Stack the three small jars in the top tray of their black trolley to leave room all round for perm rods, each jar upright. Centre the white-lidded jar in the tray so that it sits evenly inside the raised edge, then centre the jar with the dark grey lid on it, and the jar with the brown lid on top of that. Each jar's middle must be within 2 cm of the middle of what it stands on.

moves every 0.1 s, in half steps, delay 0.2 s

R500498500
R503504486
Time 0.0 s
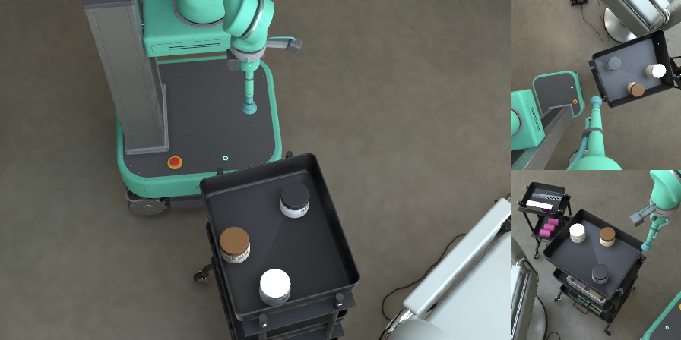C561 R497830470500600500509500400040e473729560

R507514464498500500500
R511528436
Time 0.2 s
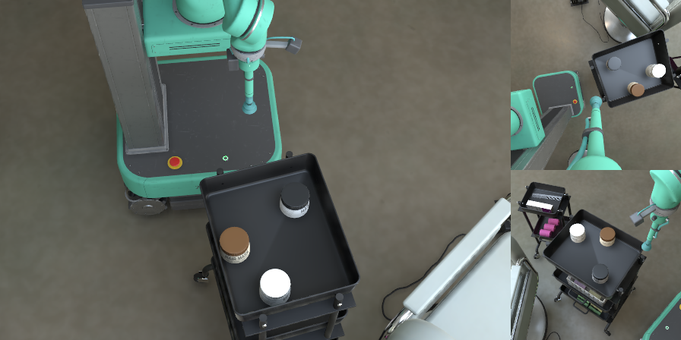C561 R498831469500600500509500400040e474729559

R514536414496500500500
R516544403
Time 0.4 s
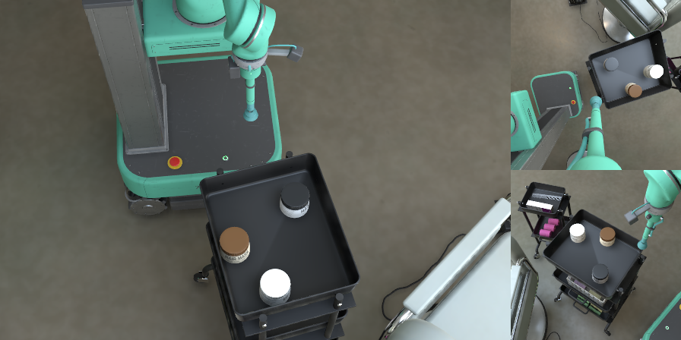C561 R499833462500600499509499400040e475731552

R516544401496500498500
R516546401494500498500
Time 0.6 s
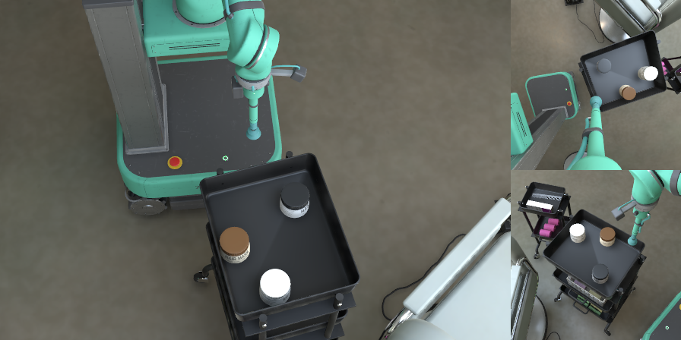C561 R500838451500600499509499400040e478735542

R516546401
R516546403494500500500
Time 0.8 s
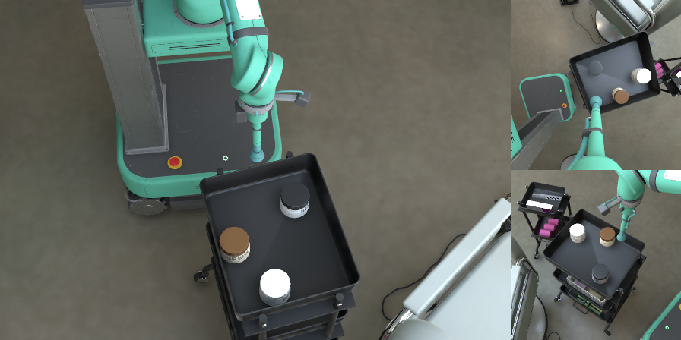C561 R502843443501600499508499400040e479738536

R516548403494500500500
R514546406494500498500
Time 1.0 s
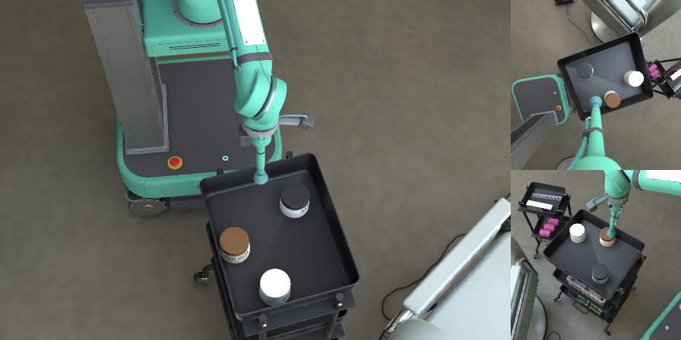C561 R504848432501600498508498400040e481744526

R514548410494500498500
R513546416
